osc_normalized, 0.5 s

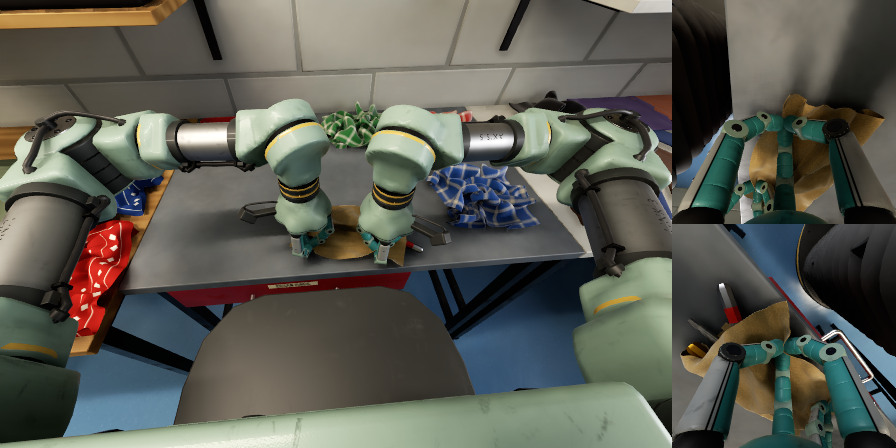R 357 -112 791, 0 0 -100, -32 95 0, 0, tips 0 -7 142, 7 4 143, -6 2 142. L 382 25 791, 0 0 -100, 77 64 0, 0, tips 0 8 142, 7 -4 143, -6 -2 142. Base. Head -5 51. Camera 99 -7 1208, 62 -5 -78, -8 -100 0

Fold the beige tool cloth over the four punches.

[0.013, 0.004, 0.088, 0.000, 0.000, 0.000, 0.71, 0.000, 0.000, 0.000, 0.000, 0.000, 0.000, 0.000, 0.000, 0.000, 0.006, 0.000, 0.087, 0.000, 0.000, 0.000, 0.73, 0.000, 0.000, 0.000, 0.000, 0.000, 0.000, 0.000, 0.000, 0.000, 0.000, 0.000, 0.000, 0.000, 0.000]
